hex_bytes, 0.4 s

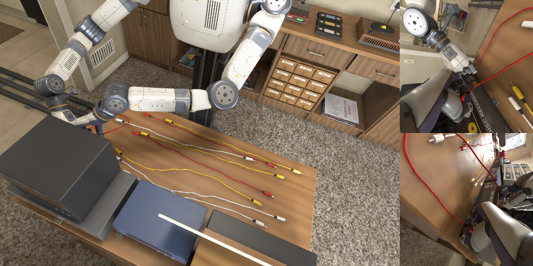R -412 747 478, -29 84 -46, 92 11 -37, 0, tips 17 37 105, 19 56 108, 6 46 63, -10 43 56, -22 42 50. L -309 672 436, -12 84 -52, 92 -10 -38, 1, tips 18 -34 107, 19 -56 108, 7 -45 62, -10 -43 56, -22 -42 51. Camera 1572, 8 79 61, 99 -10 0

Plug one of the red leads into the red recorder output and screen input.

7E67F7814800800800FFF8008008008008008008008008008008008008008008007EA7F7814800800800FFF800800800800800800800800800800800800800800800
